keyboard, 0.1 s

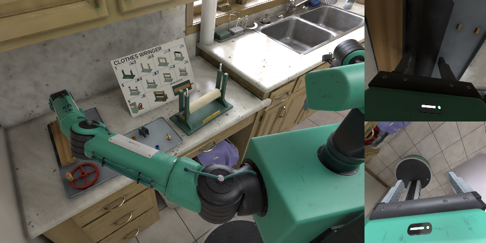R 515 577 624, 0 100 0, 98 0 20, 110. L -498 825 700, 0 100 0, 85 0 53, 64. Base. Camera 856, 0 73 68, 100 0 0

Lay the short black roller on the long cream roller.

L> x40
